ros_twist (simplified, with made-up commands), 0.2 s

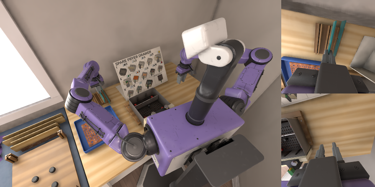R 420 -235 172, 0 0 -100, 17 -99 0, 28. L 626 312 93, 1 0 -100, 17 -99 0, 2. Base. Camera -137 299 796, 64 -26 -72, -39 -92 -1

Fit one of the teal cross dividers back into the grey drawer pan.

right_twist: {linear: {x: 0.000, y: 0.000, z: 0.000}, angular: {x: 0.00, y: 0.00, z: 0.00}}
right_gripper: {position: 0.028}
left_twist: {linear: {x: -0.164, y: -0.111, z: 0.120}, angular: {x: -0.15, y: 0.01, z: -0.11}}
left_gripper: {position: 0.000}
cmd_vel: {linear: {x: 0.000, y: 0.000}, angular: {z: 0.00}}
